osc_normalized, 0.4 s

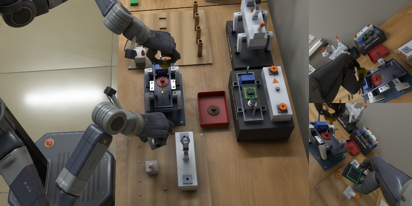R 490 -156 144, 0 0 -100, 94 34 0, 44, tips 15 15 125, 23 73 125, 6 74 125, -10 41 59, -22 41 54. L 533 87 172, 6 0 -100, -100 0 -6, 3, tips 18 -34 106, 19 -58 108, 7 -45 63, -10 -43 56, -22 -42 51. Base. Camera 544 -688 1181, -4 53 -85, 100 -3 -7

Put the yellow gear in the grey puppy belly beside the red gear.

[0.000, -0.002, 0.000, 0.000, 0.000, 0.000, 0.40, 0.000, 0.000, 0.000, 0.000, 0.000, 0.000, 0.000, 0.000, 0.000, 0.000, 0.000, 0.000, 0.000, 0.000, 0.000, -0.066, -0.231, -0.177, 0.000, 0.000, 0.000, 1.00, 0.000, 0.000, 0.000, 0.000, 0.000, 0.000, 0.000, 0.000, 0.000, 0.000, 0.000, 0.000, 0.000, 0.000, 0.000, 0.000, 0.000, 0.000]
